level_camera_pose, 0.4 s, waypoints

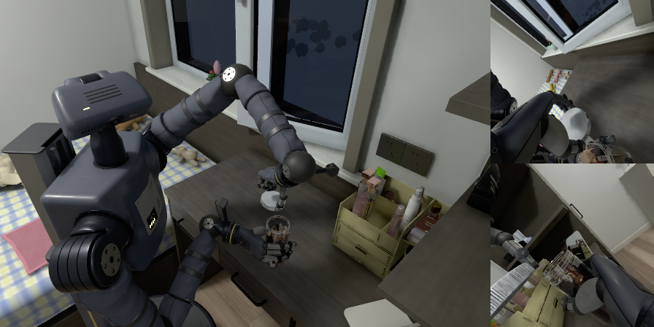R 116 711 647, 95 11 31, 31 -3 -95, 36, tips 15 22 125, 20 81 127, 4 63 125, -12 79 122, -28 82 109. L 81 614 700, -15 99 2, 23 5 -97, 59, tips 14 -10 124, 24 -84 125, 5 -84 125, -10 -42 56, -22 -42 51. Base. Camera 880, 0 57 82, 100 0 0
R529678412595511531531497405036t500500500i500500500m500500500r500500500l500500500 L520653425485599502523505403059t500500500i500500500m500500500r500500500l500500500 B500500500

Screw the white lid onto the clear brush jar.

R528676416595510529529497404021t499532492i501490500m500490496r500501500l500493501 L522654415500600500529500404045t505447481i497529494m500529492r500500501
